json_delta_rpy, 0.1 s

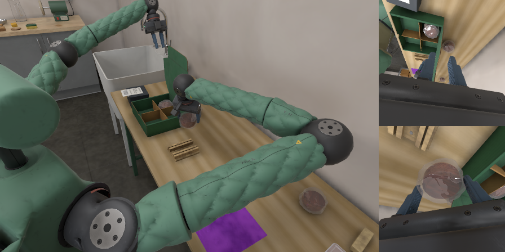R 664 -149 114, 31 3 -95, -10 100 0, 82. L 945 160 316, -25 -38 -89, 80 -60 3, 26. Base. Camera -87 -479 702, 73 31 -61, 42 -91 3

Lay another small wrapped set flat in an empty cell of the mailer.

{"right": {"position": {"x": 13.8, "y": 18.5, "z": 0.9}, "grip": 0.69}, "left": {"position": {"x": 0.4, "y": 0.6, "z": -0.5}}}
